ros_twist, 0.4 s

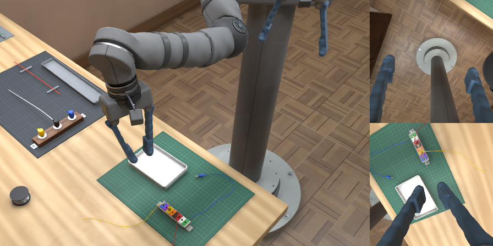R 630 -349 153, 12 15 -98, 55 -83 -6, 22. L 416 -12 313, 0 0 -100, -35 -94 0, 124. Camera 1276 -225 879, -72 -3 -70, -5 100 1

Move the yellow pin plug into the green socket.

right_twist: {linear: {x: 0.103, y: 0.109, z: -0.113}, angular: {x: 0.00, y: -0.14, z: 0.48}}
right_gripper: {position: 0.022}
left_twist: {linear: {x: 0.000, y: 0.000, z: 0.000}, angular: {x: 0.00, y: 0.00, z: 0.00}}
left_gripper: {position: 0.124}
